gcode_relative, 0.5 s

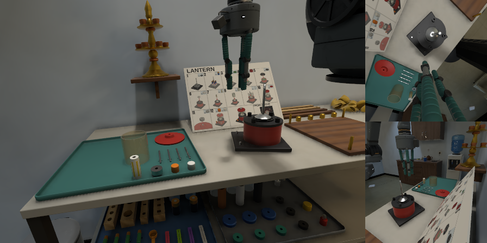R 426 -219 216, 0 0 -100, -89 -45 0, 32. Base. Camera 254 328 286, 55 -78 -30, -83 -55 -7

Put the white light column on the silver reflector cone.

G91 G1 X62.3 Y92.4 Z-41.1
